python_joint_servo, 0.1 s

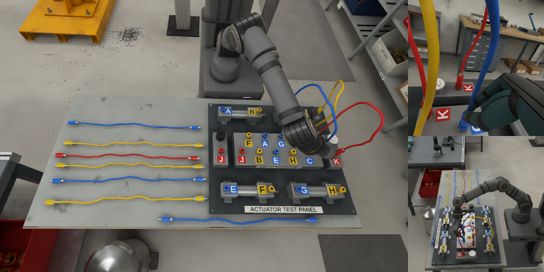R joints 2 40 26 69 31 63 -40, 514 264 926, -41 28 -87, 57 82 -1, 0, tips 13 31 104, 14 46 105, 6 37 61. Torso joints 429. Base. Camera 754 -136 1482, -44 5 -89, 0 100 5
arm.servo_j([0.039, 0.694, 0.453, 1.199, 0.540, 1.091, -0.703])
arm.gripper.move(0.000)
arm.move_thumb(0.013, 0.031, 0.104)
arm.move_index(0.014, 0.046, 0.105)
arm.move_middle(0.006, 0.037, 0.061)
torso.move(0.429)
base.move(0.000, 0.000, 0.000)

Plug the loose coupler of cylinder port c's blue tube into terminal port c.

arm.servo_j([0.040, 0.695, 0.453, 1.202, 0.540, 1.088, -0.706])
arm.move_thumb(0.016, 0.056, 0.093)
arm.move_index(0.018, 0.024, 0.094)
arm.move_middle(0.006, 0.037, 0.058)
